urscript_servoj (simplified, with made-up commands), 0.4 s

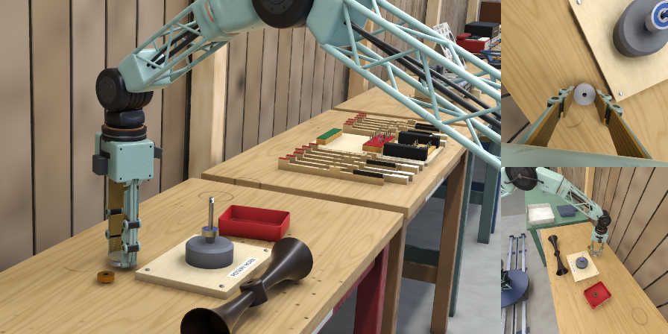R joints 19 62 61 0 57 -73, 991 -321 892, 0 0 -100, -81 59 0, 53. Torso joints 156. Camera 145 1085 1514, 36 -90 -26, -92 -39 5
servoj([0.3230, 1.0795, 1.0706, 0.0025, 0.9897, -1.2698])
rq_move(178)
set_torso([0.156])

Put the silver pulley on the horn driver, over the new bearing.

servoj([0.3404, 0.9853, 1.1192, 0.0029, 1.0371, -1.2873])
rq_move(194)
